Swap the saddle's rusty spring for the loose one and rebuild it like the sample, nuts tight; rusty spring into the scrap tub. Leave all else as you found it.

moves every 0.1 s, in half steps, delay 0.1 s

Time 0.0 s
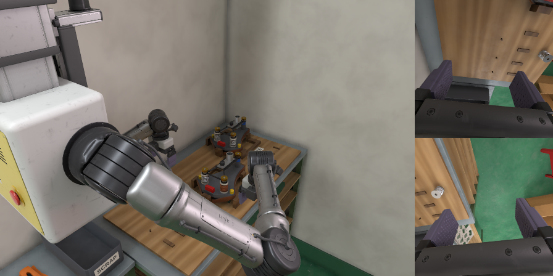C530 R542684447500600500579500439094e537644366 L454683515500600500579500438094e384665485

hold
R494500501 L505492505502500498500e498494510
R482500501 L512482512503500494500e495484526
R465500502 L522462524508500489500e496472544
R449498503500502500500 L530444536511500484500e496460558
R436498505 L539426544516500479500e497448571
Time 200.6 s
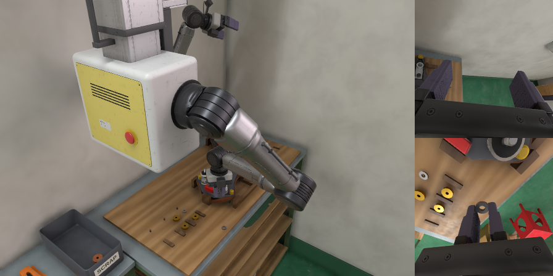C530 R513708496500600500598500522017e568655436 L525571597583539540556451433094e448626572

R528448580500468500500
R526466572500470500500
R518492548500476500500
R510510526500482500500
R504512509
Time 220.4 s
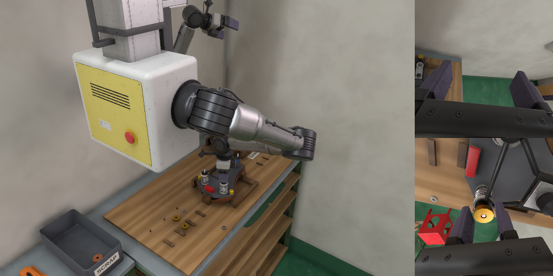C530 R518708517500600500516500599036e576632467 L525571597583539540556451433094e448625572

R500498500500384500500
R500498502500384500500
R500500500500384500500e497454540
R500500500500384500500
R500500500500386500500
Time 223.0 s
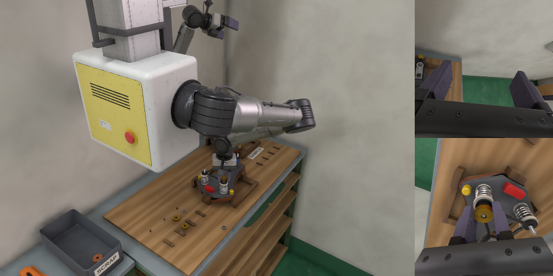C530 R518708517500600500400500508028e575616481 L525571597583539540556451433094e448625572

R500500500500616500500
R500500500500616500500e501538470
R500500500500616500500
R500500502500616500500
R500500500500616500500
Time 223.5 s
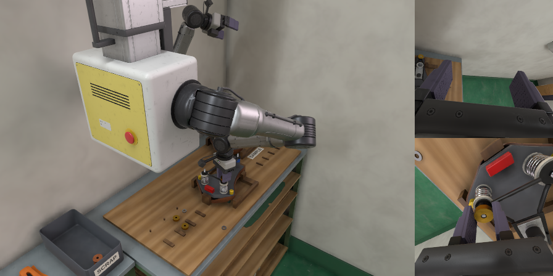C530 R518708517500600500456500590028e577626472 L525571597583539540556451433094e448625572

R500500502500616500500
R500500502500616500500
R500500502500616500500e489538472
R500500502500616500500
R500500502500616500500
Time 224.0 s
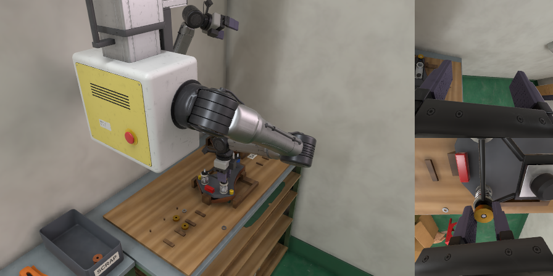C530 R518708517500600500545500589028e575637463 L525571597583539540556451433094e448625572

R500500502500616500500
R500500502500610500500
R500500502500586500500e485526479
R500500502500558500500
R500500502502542500500
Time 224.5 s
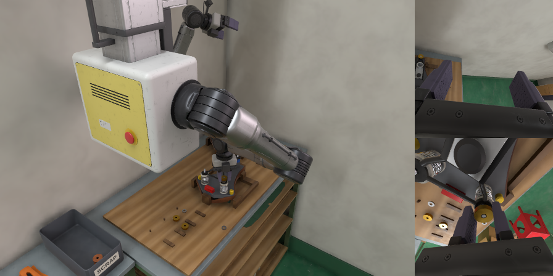C530 R518708517500600499599500511028e570647456 L525571597583539540556451433094e448625572

R500500502502538500500
R500500502500538500500
R500500502500542500500
R500500502500568500500
R500500502500596500500e476532477
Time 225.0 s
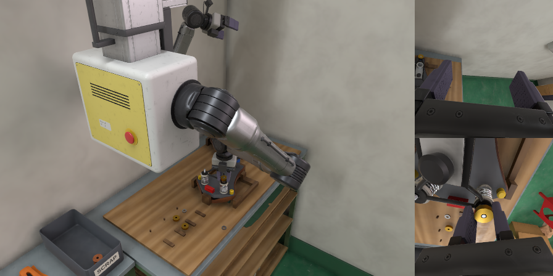C530 R518708517500600500596500474028e568650453 L525571597583539540556451433094e448625572

R500500502500612500500
R500500502502616500500
R500500502502616500500
R500500502500616500500e456536474
R500500502500616500500
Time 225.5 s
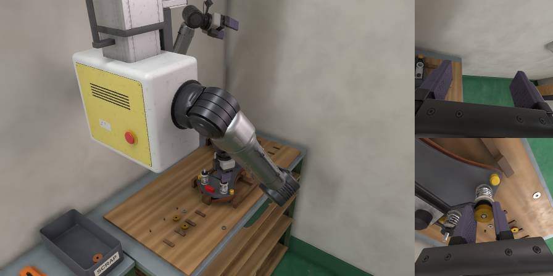C530 R518708517500600500540500408028e559660446 L525571597583539540556451433094e448625572

R500500500500608500510
R500500500500570500508
R500500500500528500500
hold
R500500500500492500500
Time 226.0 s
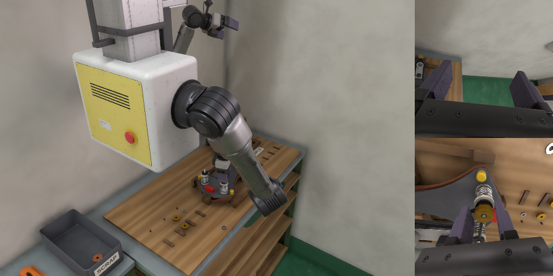C530 R518708517500600500469500405036e549667442 L525571597583539540556451433094e448625572

R498500500500454500500e528482511
R500500500500412500500
R502500500500388500500
R500500500500384500500
R498500500500384500500e548458529
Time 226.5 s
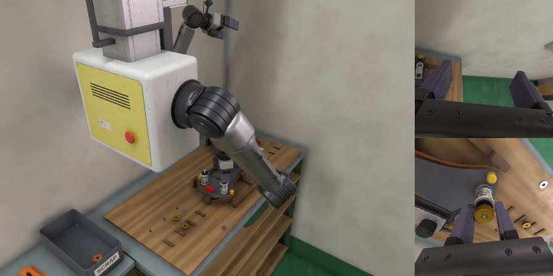C530 R518708517500600500530500404036e557662445 L525571597583539540556451433094e448625572

R500500500500384500500
R502500500500384502500
R500500500500384502500
R500500500500384500500e533458532
R500498500500384500500
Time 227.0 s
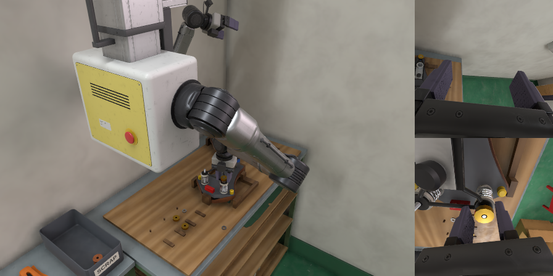C530 R518708517500600500597500476036e567652452 L525571597583539540556451433094e448625572

R500498500500384500500
R500500500500386500500
R500500500500386500500
R500500502500384500500e518456536
R500498500500384500500
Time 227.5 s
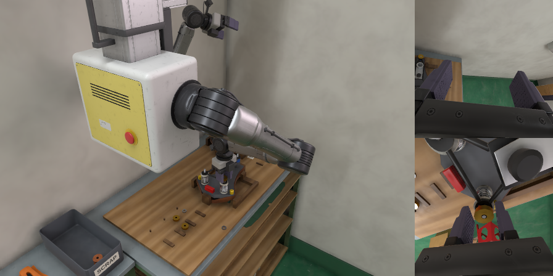C530 R518708517500600500571500571036e573641460 L525571597583539540556451433094e448625572

R500500500500384500500
R498500500500384500500
R498500500500384500500
R500498500500384500500
R502500500498384500500e503452539
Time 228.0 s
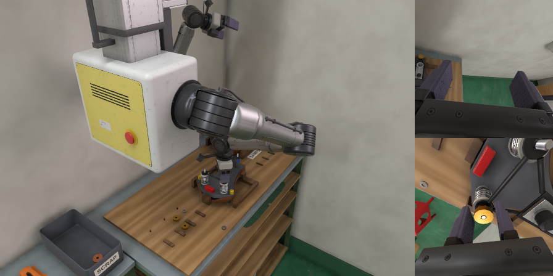C530 R517708517500600500475500597036e576631469 L525571597583539540556451433094e448625572

R500500500500386500500
R500498502500384500500
R500500500500384500500
R500500500500384500500
R500500500500384500500
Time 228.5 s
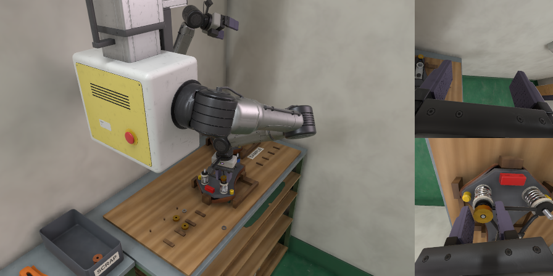C530 R518708517500600500404500529036e576620478 L525571597583539540556451433094e448625572

R500498500500384500500
R500500500500384500500
R500500500500392500500e481456539
R500500500500430500500
hold
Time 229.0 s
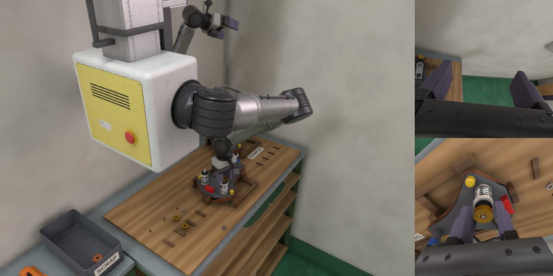C530 R517708517500600500418500442036e573609487 L525571597583539540556451433094e448625572

hold
R500500500500500500480
hold
hold
hold
hold
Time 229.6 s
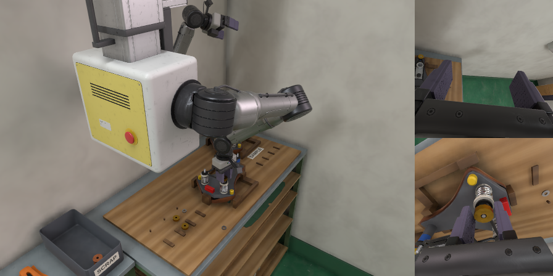C530 R518708517500600500426500433030e572607488 L525571597583539540556451433094e448625572

hold
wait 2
R500500500500546500500
R500500500500592500500
R500500500500616500500
R500500500500616500500
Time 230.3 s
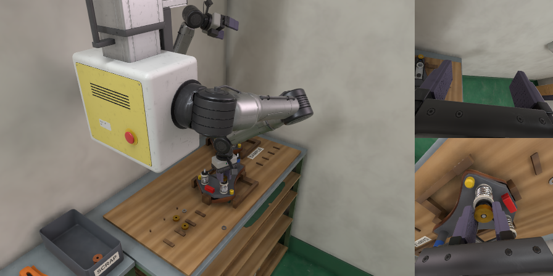C530 R518708517500600500414500449029e574611486 L525571597583539540556451433094e448625572

R500500500500616500500
R500500500500616500500
R500500500500616500500
R500500500500616500500
R500500500500616500500
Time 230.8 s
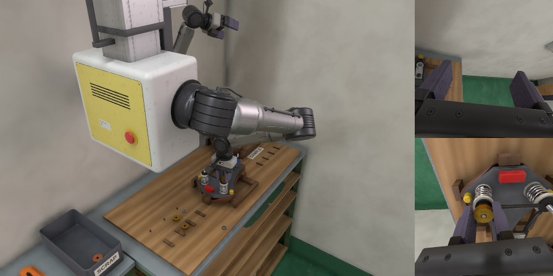C530 R518708517500600500412500548029e576622476 L525571597583539540556451433094e448625572

R500500500500610500500e499534471
R500500500500584500500
R500500502500556500500
R500500502500542502500
R500500502500540500500
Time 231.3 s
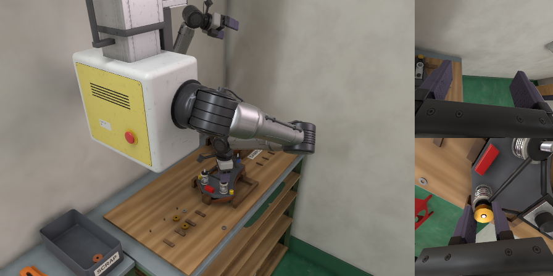C530 R518708517500600500485500599029e576630469 L525571597583539540556451433094e448625572

R500500502500538500500
R500500502500542500500
R500500502500568500500
R500500502500596500500
R500500502502612500500
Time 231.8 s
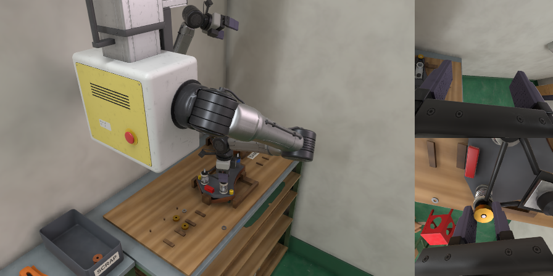C530 R518708517500600499527500596029e575635465 L525571597583539540556451433094e448625572

R500500502502616500500e487538469
R500500502500616500500
R500500502500616500500
R500500502500616500500
R500500502502612500500
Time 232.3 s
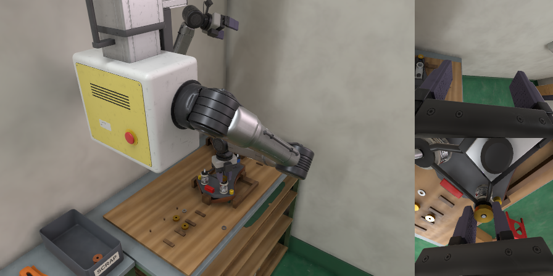C530 R518708517500600499596500528029e571645457 L525571597583539540556451433094e448625572

R500500502500586500500e481526480
R500500502500558500500
R500500502500540500500
R500500502500538500500
R500500502500538500500
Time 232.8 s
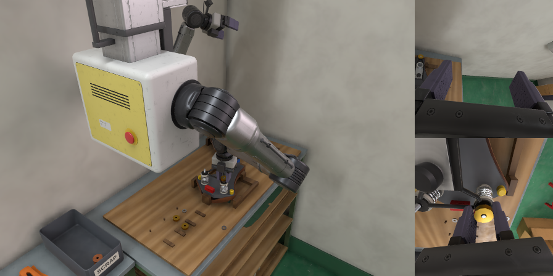C530 R518708517500600500592500460029e567652452 L525571597583539540556451433094e448625572

R500500502500542500500
R500500502500568500500
R500500502500596498500
R500500502500612498500e462536475
R500500502500616500500
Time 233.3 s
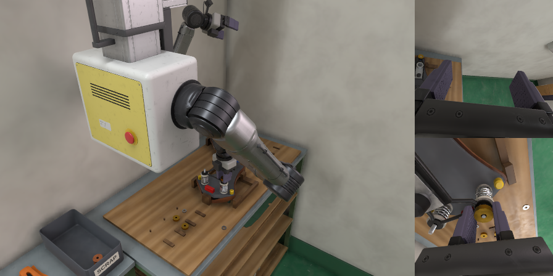C530 R518708517500600500558500419029e561658448 L525571597583539540556451433094e448625572

R500500502500616500500
R500500500500608500510e451534477
R500500500500570500507
R500500500500528500500
hold
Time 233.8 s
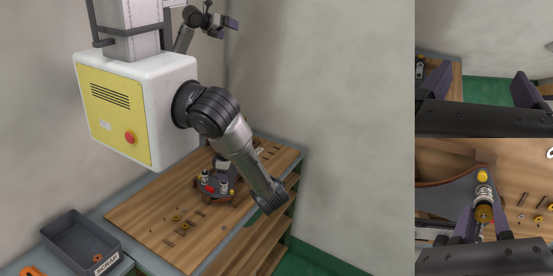C530 R518708517500600500471500404029e550666442 L525571597583539540556451433094e448625572

hold
hold
R500500500500492500500
R500500500500454500500
R500500500500412500500
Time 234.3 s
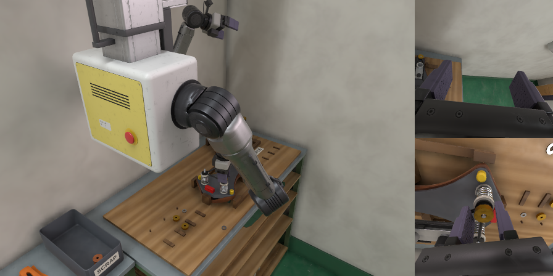C530 R517708517500600500470500405036e550666442 L525571597583539540556451433094e448625572

R502498500500390500500e552462528
R500500500500384500500
R500500500500384500500
R500500500500384500500e541458530
R500500500500384500500
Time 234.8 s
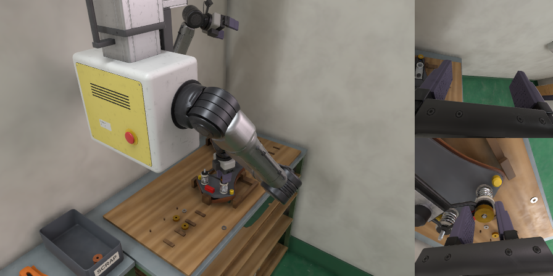C530 R517708517500600500557500418036e561658448 L525571597583539540556451433094e448625572

R502498500500384500500
R500500500498386502500
R500500500500386500500e529458534
R500500500500384500500
R500498500500384500500
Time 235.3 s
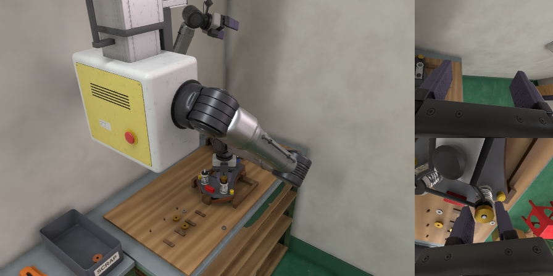C530 R517708517500600500600500507036e570647456 L525571597583539540556451433094e448626572

R500498500498384500500
R500500500500384500500
R500500500500384500500e514456533
R500500500500384500500
R500500502500386500500
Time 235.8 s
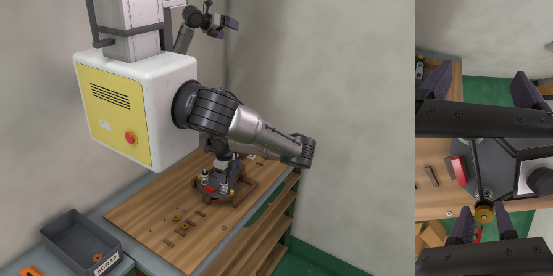C530 R518708517500600500545500589036e575637464 L525571597583539540556451433094e448625572

R498500500500386502500
R500498500500384500500
R500498500500384500500
R500500500500384500500e499454540
R500500500500384500500
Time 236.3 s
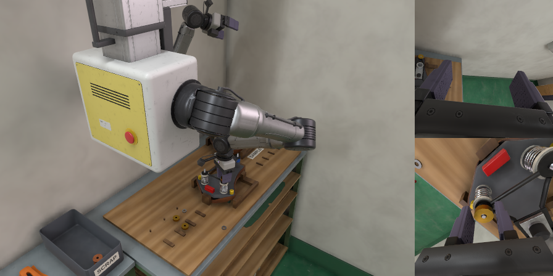C530 R518708517500600500447500585036e576626472 L525571597583539540556451433094e448625572

R502500500500384500500
R500500500500384500500
R500500500500384500500
R500498502500384500500e491470527
R500500500500384500500e493480519
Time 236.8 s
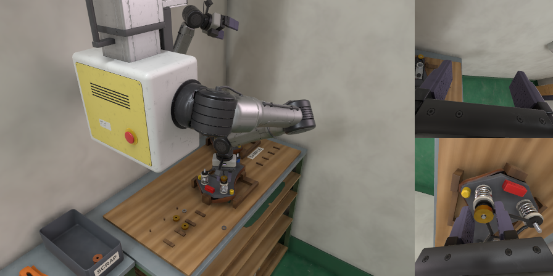C530 R518708517500600500400500499036e575615482 L525571597583539540556451433094e448625572

R498500498500392500500
R500500500500430500500
hold
hold
R500500498500500500480
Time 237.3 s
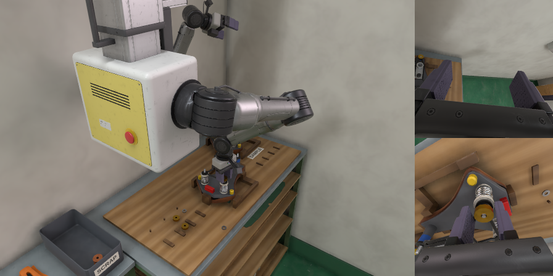C530 R518708517500600500426500433036e573610486 L525571597583539540556451433094e448625572

hold
R500500500
hold
hold
hold
hold
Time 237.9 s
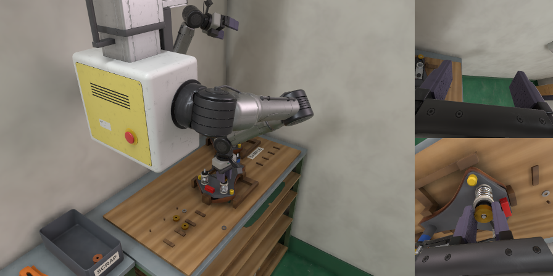C530 R518708517500600500426500433027e573610486 L525571597583539540556451433094e448625572

hold
R500500500500548500500
R500500500500594500500
R500500500500616500500
R500500500500616500500
R500500500500618500500
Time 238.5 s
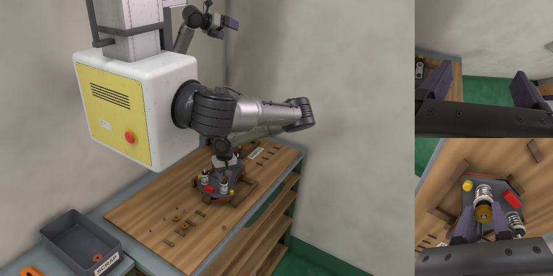C530 R518708517500600500402500478027e575616481 L525571597583539540556451433094e448625572

R500500500500618500500
R500500500500618500500
R500500500500618500500
R500500500500618500500
R500500502500618502500
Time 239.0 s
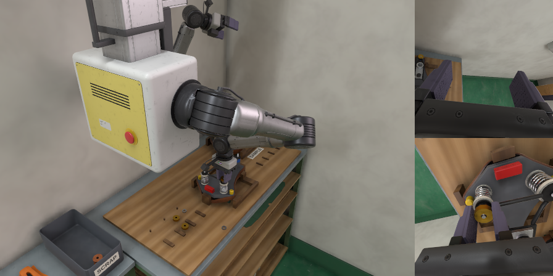C530 R518708517500600500432500573027e576628471 L525571597583539540556451433094e448625572

R500500502500618502500
R500500502500618500500e491538470
R500500502500618500500
R500500502500618500500
R498500502500618500500
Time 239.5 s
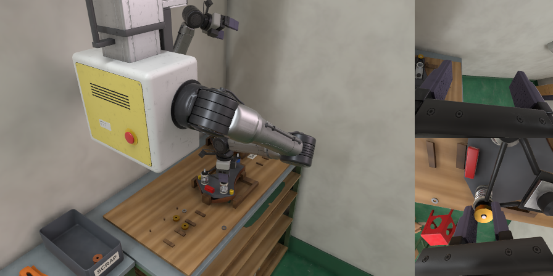C530 R518708517500600500530500596027e574638463 L525571597583539540556451433094e448625572

R498500502500618500500
R500500502500618500500e479538470
R500500500500618500500
R500500502500618500500
R500500500500616500500
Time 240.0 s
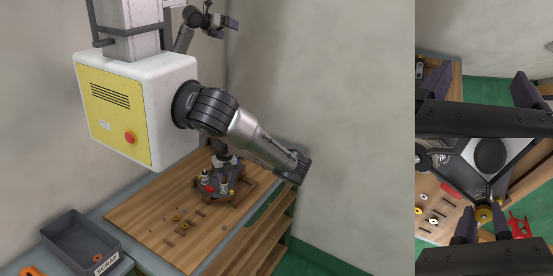C530 R518708517500600500598500522027e569649454 L525571597583539540556451433094e448625572

R500500500500610500500e472534475
R500500502500602500500
R500500502500590500500
R500500500500582500500
R500500500500574500500
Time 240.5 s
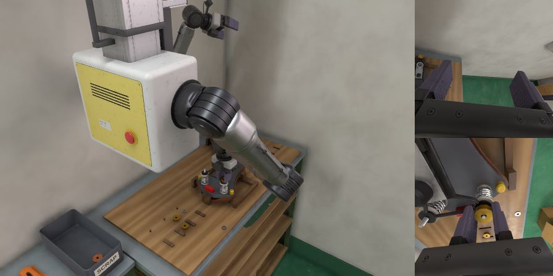C530 R518708517500600500576500434027e561658448 L525571597583539540556451433094e448625572

R500500500500566500500
R502500500500554500500
R502500500500544500500
R502500500500528500500
hold
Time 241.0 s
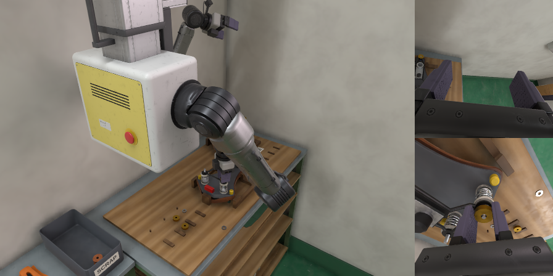C530 R517708517500600500533500406027e554663444 L525571597583539540556451433094e448625572

hold
R500500500500504500510
hold
hold
hold
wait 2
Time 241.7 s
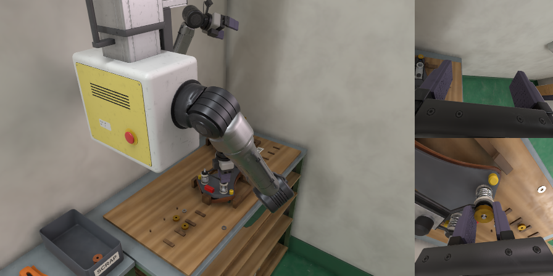C530 R518708517500600500528500404034e554664443 L525571597583539540556451433094e448625572

hold
hold
R500484500e509494506
R498468500500498500493
R491464496500488498500
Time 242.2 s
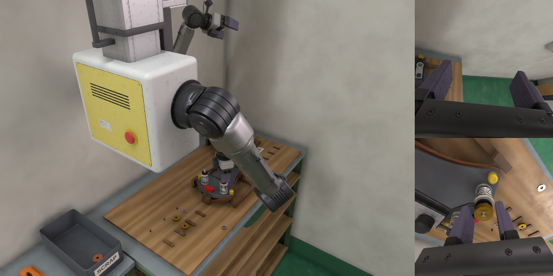C530 R517706517499600500527500404037e554664444 L525571597583539540556451433094e448625572

R475470491500478500500
R454480484500468500500
R438488481500462500500
R427498477500460500500
R423502476500460500500
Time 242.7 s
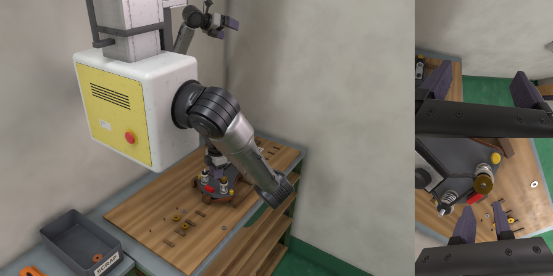C530 R507701513500600500550500413030e554663446 L525571597583539540556451433094e448625572

R425506474498460500500
R425510474498460500500e478506520
R429520477500462500500e478504520
R433530478500462502500
R439542479500460502500
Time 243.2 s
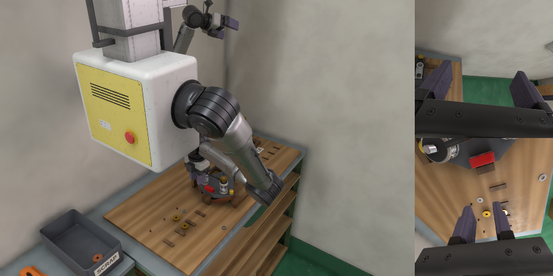C530 R488704507501600500577500436030e548665451 L525571597583539540556451433094e448625572

R445552480500460500500
R456560484500460500500
R468566488500460500500
R479568494500462500500
R487564496500462500500
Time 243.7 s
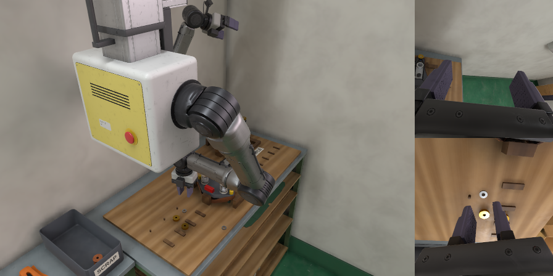C530 R477719503500600500594500467030e542667454 L525571597583539540556451433094e448625572

R492554499500460502500e499494518
R496542499500460502500
R500530500500466500500
R498520500500472500500
R500512500500484500500
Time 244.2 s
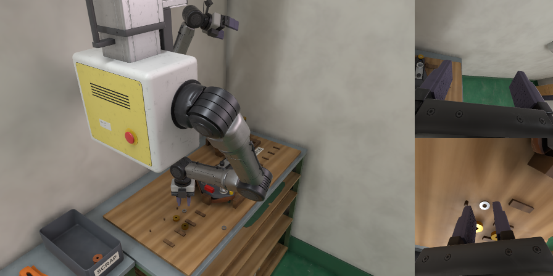C530 R475730502500600500600500499030e541666458 L525571597583539540556451433094e448625572

R500504500
hold
hold
R500514500
R500528500
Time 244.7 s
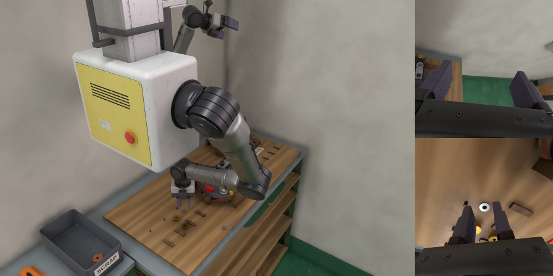C530 R475731502500600500600500504030e541666458 L525571597583539540556451433094e448625572

R498532498
R498528498
R500520500
R502514500
hold
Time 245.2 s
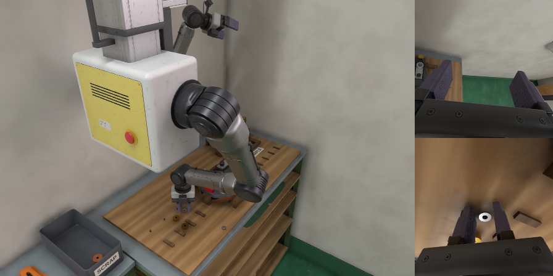C530 R475738502500600500600500504030e538667457 L525571597583539540556451433094e448625572

R500502500
hold
R500500500500498500482
R500500500
hold
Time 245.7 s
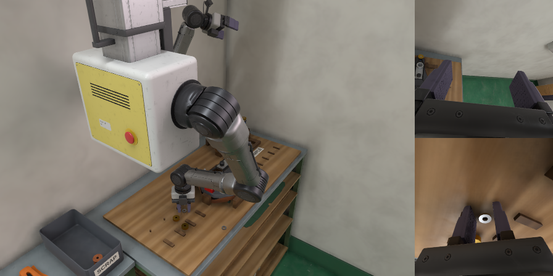C530 R475739502500600500600500505030e538667457 L525571597583539540556451433094e448625572

hold
hold
hold
hold
hold
R500500500500500500492
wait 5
R500486500
R500470500e515492507
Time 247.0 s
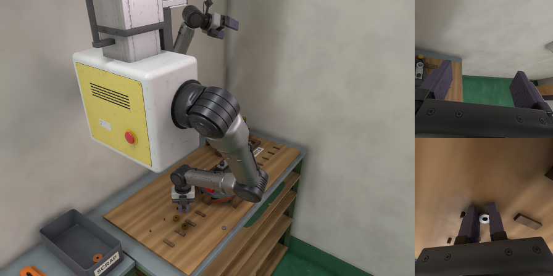C530 R475739502500600500600500505017e538667457 L525571597583539540556451433094e448625572

R502460500500490500500
R504456503500478500500
R503448507500468500500
R506438511500462500500
R511436518500460500500
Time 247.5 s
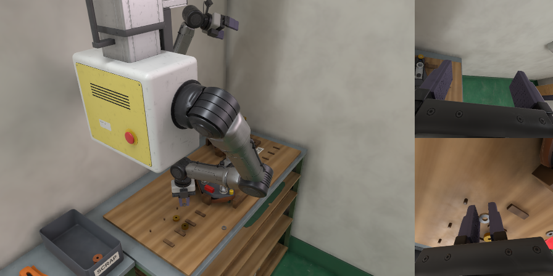C530 R475729503500600500598500518017e543664461 L525571597583539540556451433094e448625572

R514436523500460500500
R517440528500462500500e531456544
R520442534500460500500
R525448539498460500500
R529452544498460500500
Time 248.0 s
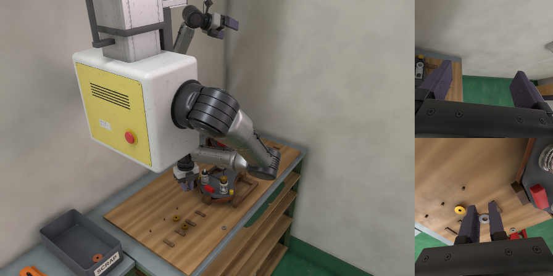C530 R479713509500600501586500551017e551653471 L525571597583539540556451433094e448625572

R530458548500462500500
R532462550500462500500
R532466550500462500500
R534468551500460500500
R532474548500460500500
